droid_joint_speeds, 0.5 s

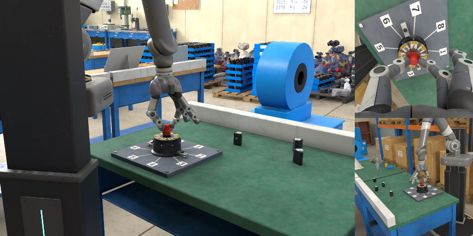R joints 55 24 16 140 -28 19 31, 329 -230 124, 2 -3 -100, 59 -81 4, 19, tips 0 -22 175, 30 95 176, 0 21 178, -30 108 170. Torso joints 836. Base. Camera -995 -504 512, 95 17 -26, 17 -98 -1

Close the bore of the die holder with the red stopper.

[0.52, 0.02, 0.32, 0.09, 0.21, -0.21, -0.31, 0.97, 0.000, 0.000, 0.000, 0.000, 0.000, 0.000, 0.000, 0.000, 0.000, 0.000, 0.000, 0.000, 0.000, 0.000, 0.000, 0.000]
